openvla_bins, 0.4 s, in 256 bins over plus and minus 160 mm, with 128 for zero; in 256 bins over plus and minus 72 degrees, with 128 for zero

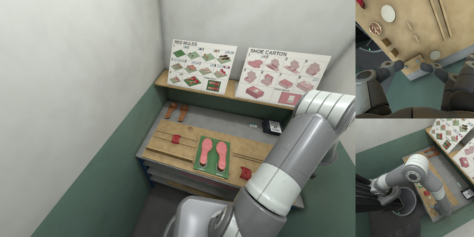R 633 348 791, 1 70 72, 78 -45 43, 37, tips 0 -37 162, 30 125 157, 0 23 160, -30 124 157. Base. Camera 1709, 0 -68 -73

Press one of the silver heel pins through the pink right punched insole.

144 146 136 129 123 124 39 128 133 127 128 128 128 128 127 128 128 128 128 128 128 128
